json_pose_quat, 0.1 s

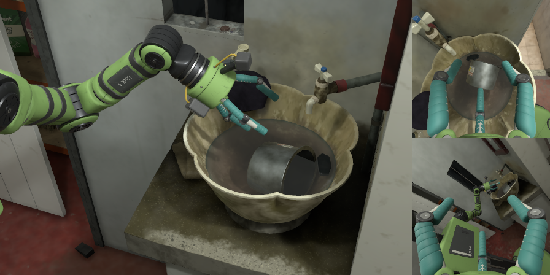R 410 -119 512, 3 100 -7, 94 -5 -32, 102. L 443 485 269, 78 14 -62, 32 -92 20, 81. Camera 643 -263 912, -29 69 -67, 93 35 -4
{"right": {"position": [0.410, -0.119, 0.512], "rotation": [0.550, -0.601, -0.417, -0.403], "gripper": 0.102}, "left": {"position": [0.443, 0.485, 0.269], "rotation": [0.019, 0.878, 0.194, 0.438], "gripper": 0.081}}

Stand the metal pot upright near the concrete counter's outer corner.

{"right": {"position": [0.410, -0.118, 0.512]}, "left": {"position": [0.448, 0.486, 0.267], "rotation": [0.020, 0.878, 0.199, 0.435], "gripper": 0.072}}
